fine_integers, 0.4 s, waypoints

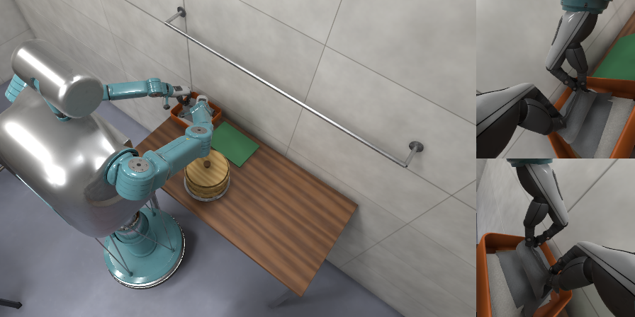R 586 25 92, 15 10 -98, 81 56 18, 0, tips 15 42 125, 24 51 126, 2 48 126. L 574 111 96, 17 -6 -98, -93 31 -18, 0, tips 16 -38 125, 17 -51 126, 4 -47 126. Base. Camera -141 -671 1372, 42 27 -87, 61 -79 6
58579,2491,9179,14155,27018,2415,0,1523,4164,12511,2363,5120,12597,198,4771,12592,57382,11087,9554,-17742,24523,-2222,0,1606,-3809,12529,1687,-5102,12553,433,-4698,12607,0,0,0

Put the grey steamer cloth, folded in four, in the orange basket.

58220,2355,8269,13932,27363,2016,16,1765,6411,11612,1958,3649,11964,429,4005,12171,56865,11159,8448,-17863,24695,-1807,0,1678,-6175,11631,1966,-3562,11971,488,-3961,12189,-2,-3,0
